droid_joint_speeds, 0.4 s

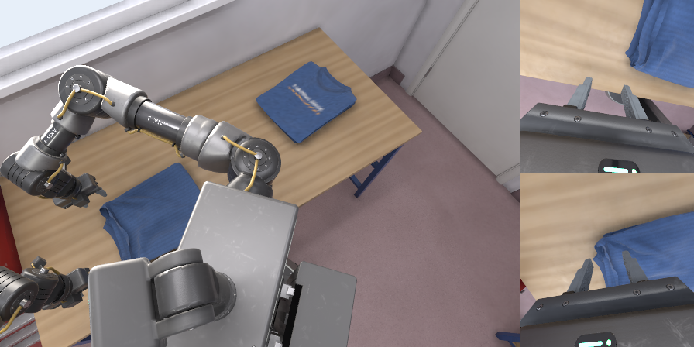R joints 102 11 -119 85 -69 9 24, 581 -156 142, 6 -10 -99, -66 -75 4, 54. L joints 106 12 -119 112 -56 5 -34, 460 84 142, 0 -8 -100, -66 -75 6, 54. Torso joints 766. Base. Camera -30 -9 1021, 13 -39 -91, -96 -28 -2

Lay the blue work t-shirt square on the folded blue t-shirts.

[-0.04, -0.05, -0.02, -0.11, -0.01, 0.05, -0.05, 0.49, -0.03, -0.06, 0.02, -0.03, 0.00, 0.00, 0.04, 0.49, 0.000, 0.000, 0.000, 0.000]
